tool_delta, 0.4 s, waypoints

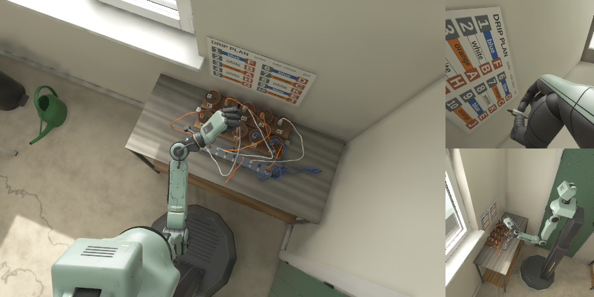R 64 1169 410, 88 41 21, 29 -84 45, 0, tips 23 41 128, 25 67 130, 8 54 76, -13 51 67. Base. Camera 1519, 0 97 24, 100 0 0

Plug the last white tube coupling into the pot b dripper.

R575462490488506452499t501509496i501491495m500500500r500499500
